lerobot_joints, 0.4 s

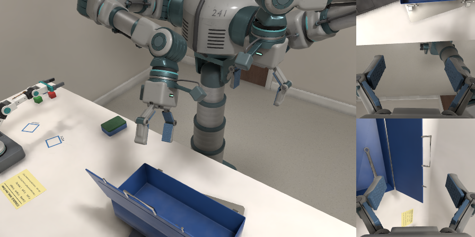R joints 107 -3 -98 86 -108 67 -3, 520 190 364, 54 27 -80, 82 8 57, 96. L joints -7 120 30 125 -54 88 -135, 322 319 447, 0 0 -100, 0 -100 0, 96. Torso joints 401. Camera 838 530 795, -60 -51 -62, -65 76 0
{"right_j1.pos": 107.5, "right_j2.pos": -2.7, "right_j3.pos": -97.6, "right_j4.pos": 86.2, "right_j5.pos": -107.7, "right_j6.pos": 66.7, "right_j7.pos": -3.3, "right_grip.pos": 100, "left_j1.pos": -6.5, "left_j2.pos": 120.3, "left_j3.pos": 30.2, "left_j4.pos": 125.2, "left_j5.pos": -53.9, "left_j6.pos": 88.2, "left_j7.pos": -135.2, "left_grip.pos": 100, "t1.pos": 400.9}

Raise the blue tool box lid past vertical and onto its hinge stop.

{"done": true}
